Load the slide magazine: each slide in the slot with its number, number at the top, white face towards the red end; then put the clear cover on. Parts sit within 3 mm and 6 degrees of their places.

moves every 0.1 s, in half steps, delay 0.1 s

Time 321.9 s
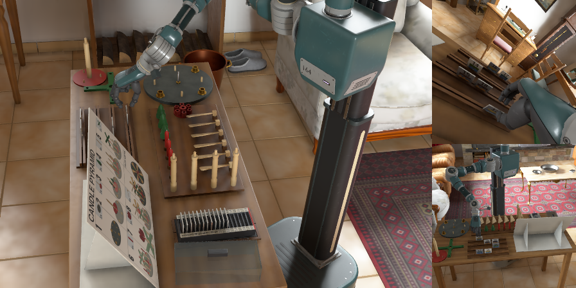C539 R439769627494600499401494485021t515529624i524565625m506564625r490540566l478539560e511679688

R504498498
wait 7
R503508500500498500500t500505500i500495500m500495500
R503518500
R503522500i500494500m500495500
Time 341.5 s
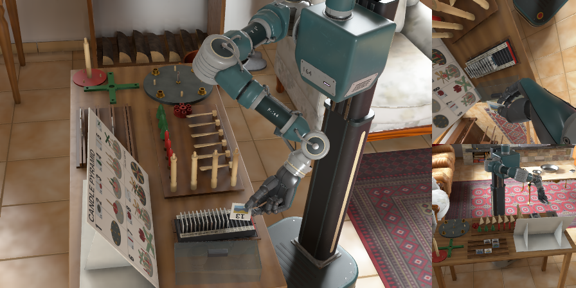C539 R536749494421517441510598515000t515540625i524554625m506553626r490542556l478542551e508678552

R542576506e536648517
R531554507e527586514
R519538508e517556514
R511522506e508534512
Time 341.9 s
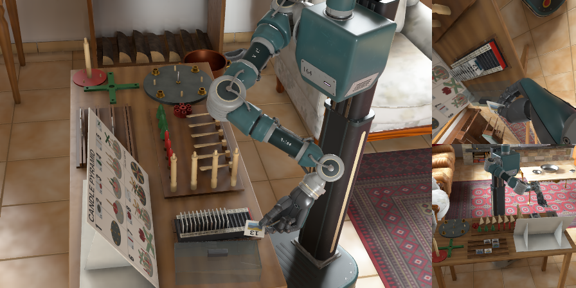C539 R544762493420509440504599509000t515540625i524554625m506553626r490542556l478542551e516707553

Re502524510
Re500520510
R502500501
R502500501e501514508
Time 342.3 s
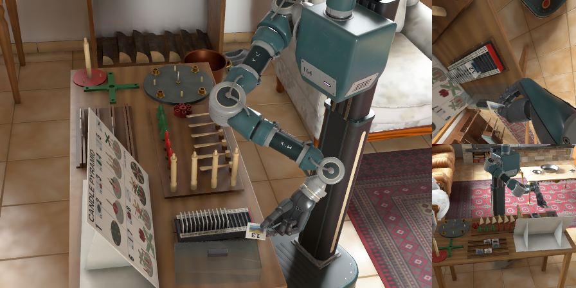C539 R545764494420509440504599510000t515540625i524554625m506553626r490542556l478542551e517713555

hold
hold
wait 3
R500500503
hold
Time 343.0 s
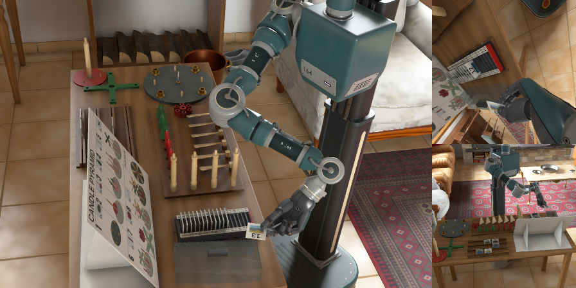C539 R545764494420509440504599510000t515540625i524554625m506553626r490542556l478542551e517715556

R500500503
hold
hold
R502516501502502501500t499509497m500496499r500501500e508520506
R502532501500504503500e516540516
